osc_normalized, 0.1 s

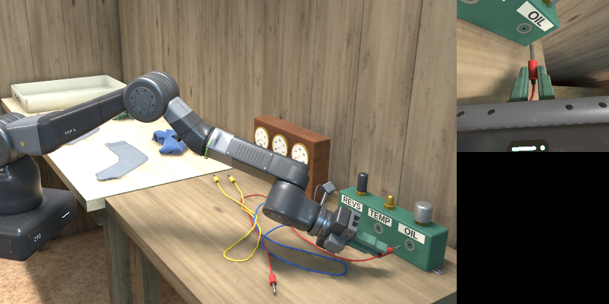R 988 -41 916, 92 8 -39, 38 -46 80, 12. Base. Camera 923 -1043 1474, -24 91 -34, 97 26 0

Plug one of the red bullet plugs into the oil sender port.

[0.012, 0.011, -0.009, -0.042, -0.019, 0.019, 1.00, 0.000, 0.000, 0.000]
